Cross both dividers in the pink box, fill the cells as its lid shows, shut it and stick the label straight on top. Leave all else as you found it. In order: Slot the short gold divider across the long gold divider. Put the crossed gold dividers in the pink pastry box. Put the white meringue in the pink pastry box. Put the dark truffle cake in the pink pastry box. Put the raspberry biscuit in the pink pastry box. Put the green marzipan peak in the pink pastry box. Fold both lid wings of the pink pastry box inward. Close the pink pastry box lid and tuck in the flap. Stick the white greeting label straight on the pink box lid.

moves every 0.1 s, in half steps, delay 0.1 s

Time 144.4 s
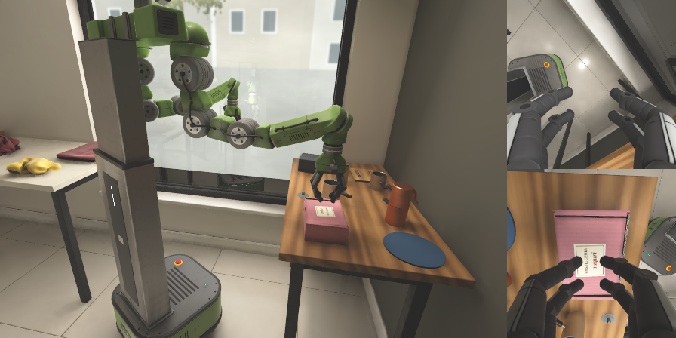C521 R562593441501600500401501513022t519481647i518519647m482519647r482480647e490549469 L469581619500600500580500560050t518533647i518466647m482467647r482533647e408541577

R517444453
R508470474
R501488491
hold
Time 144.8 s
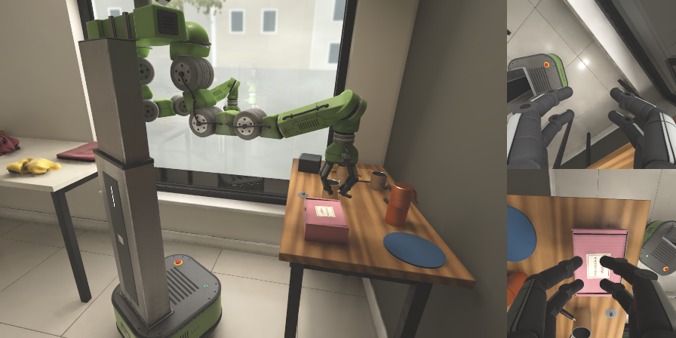C521 R565584433500600500401500513022t519481647i518519647m482519647r482480647e496540464 L470581619500600500580500560050t518533647i518466647m482467647r482533647e408541577

hold
hold
hold
hold
hold
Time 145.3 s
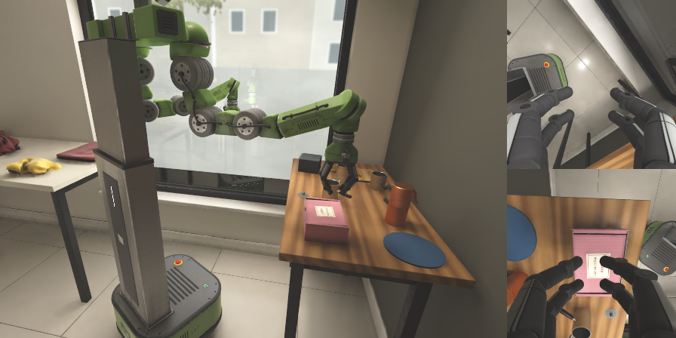C521 R565584433500600500401500512022t519481647i518519647m482519647r482480647e496540464 L469581619500600500580500560050t518533647i518466647m482467647r482533647e408541577

hold
hold
hold
hold
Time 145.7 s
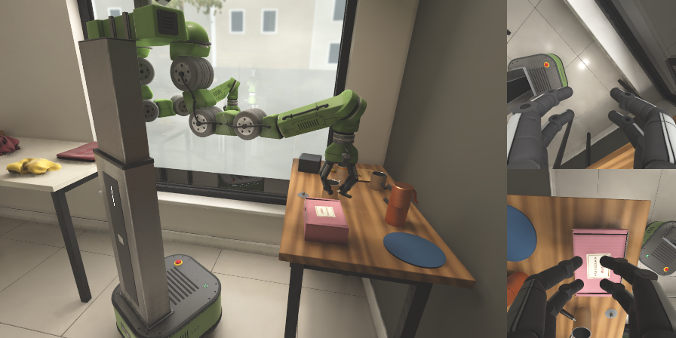C521 R565584433500600500401500512022t519481647i518519647m482519647r482480647e496540464 L469581619500600500580500560050t518533647i518466647m482467647r482533647e408541577

hold
hold
hold
hold
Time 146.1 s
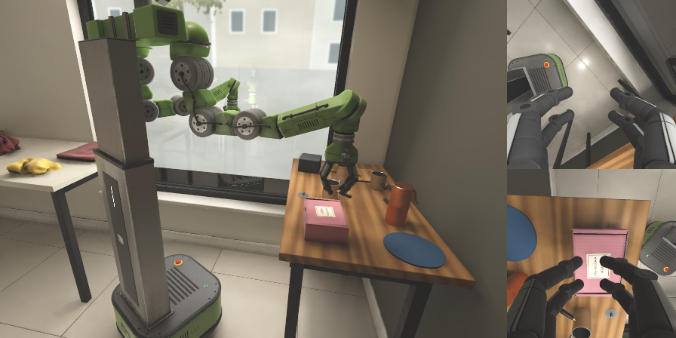C521 R565584433500600500401500512022t519481647i518519647m482519647r482480647e496540464 L469581619500600500580500560050t518533647i518466647m482467647r482533647e408541577

done
